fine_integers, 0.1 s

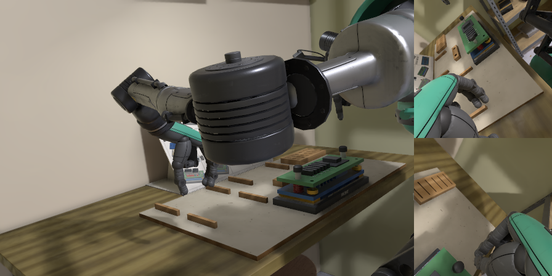R 379 -221 1006, 3 -1 -100, 24 -97 1, 0, tips 13 40 124, 18 51 125, 6 44 69, -10 41 61, -21 40 55. L 407 312 950, 0 0 -100, 0 100 0, 48, tips 15 -15 124, 23 -78 125, 7 -78 126, -10 -40 66, -21 -39 59. Base. Camera -152 800 1178, 71 -67 -18, -70 -71 -9
37943,-22131,100604,31082,3786,376,0,1334,4035,12404,1762,5057,12543,612,4373,6867,-986,4106,6073,-2141,4048,5490,40743,31222,95017,-78,-31366,-5,4807,1489,-1521,12432,2349,-7813,12539,682,-7843,12560,-973,-4013,6617,-2140,-3942,5934,0,0,0

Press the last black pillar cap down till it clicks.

38062,-22141,100662,31070,3787,375,41,1436,3921,12307,1781,5330,12535,608,4371,6914,-995,4143,6142,-2141,4048,5590,40736,31233,95014,-77,-31365,-5,4824,1483,-1547,12430,2352,-7847,12540,681,-7855,12543,-976,-4029,6564,-2159,-3952,5942,15,2,1
